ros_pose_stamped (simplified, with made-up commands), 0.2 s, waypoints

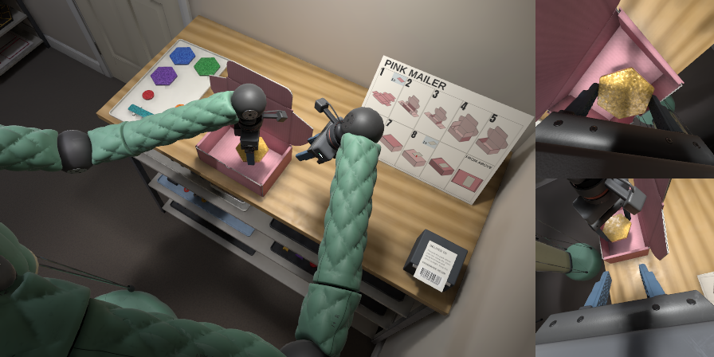R 741 -412 228, -3 58 -82, 100 -2 -6, 50. L 727 -245 115, 0 1 -100, -88 -48 -1, 86. Base. Camera 216 -647 1095, 40 27 -87, 54 -84 -2
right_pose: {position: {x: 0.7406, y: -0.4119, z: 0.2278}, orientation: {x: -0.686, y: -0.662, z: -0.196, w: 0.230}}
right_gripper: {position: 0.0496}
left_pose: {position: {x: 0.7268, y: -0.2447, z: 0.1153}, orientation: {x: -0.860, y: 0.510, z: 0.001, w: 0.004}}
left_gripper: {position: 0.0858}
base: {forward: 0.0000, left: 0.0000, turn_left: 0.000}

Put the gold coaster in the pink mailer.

right_pose: {position: {x: 0.7411, y: -0.4105, z: 0.2279}, orientation: {x: -0.686, y: -0.662, z: -0.196, w: 0.229}}
left_pose: {position: {x: 0.7271, y: -0.2514, z: 0.1155}, orientation: {x: -0.860, y: 0.510, z: -0.001, w: 0.000}}
left_gripper: {position: 0.0779}
base: {forward: -0.0001, left: -0.0001, turn_left: -0.001}
